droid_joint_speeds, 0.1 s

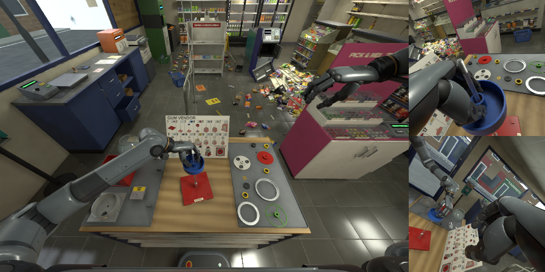R joints 31 65 15 88 122 -102 -48, 518 -360 573, 9 39 -92, 18 90 40, 33, tips 17 22 124, 26 71 125, 6 71 125, -13 40 67. L joints 23 50 -37 120 72 -57 5, 478 52 281, -23 -29 -93, -63 77 -8, 18, tips 17 -30 123, 25 -65 124, 6 -64 124, -14 -43 56. Torso joints 936. Base. Head 0 46. Camera 131 0 812, 70 0 -72, 0 -100 0

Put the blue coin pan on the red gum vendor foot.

[0.00, 0.00, 0.00, 0.00, 0.00, 0.00, 0.00, 0.66, 0.000, 0.000, 0.000, 0.000, 0.000, 0.000, 0.000, 0.000, 0.000, 0.000, 0.000, 0.000, -0.15, -0.21, -0.25, -0.45, -0.12, 0.32, -0.40, 0.97, 0.000, 0.000, 0.000, 0.000, 0.000, 0.000, 0.000, 0.000, 0.000, 0.000, 0.000, 0.000, 0.000, 0.000, 0.000, 0.00, 0.00, 0.00]
